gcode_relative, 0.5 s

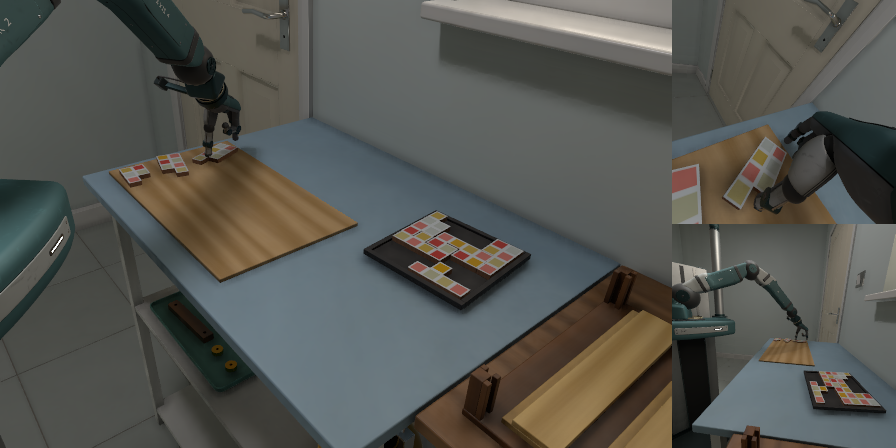R 212 686 40, -11 5 -99, 40 92 0, 57, tips 15 -2 124, 15 96 125, 6 44 74. Base. Camera 505 -426 518, -3 86 -52, 100 5 2

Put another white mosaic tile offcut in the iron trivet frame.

G91 G1 X-0.3 Y-0.2 Z-13.7 A0.0 B0.0 C0.0 S57.3
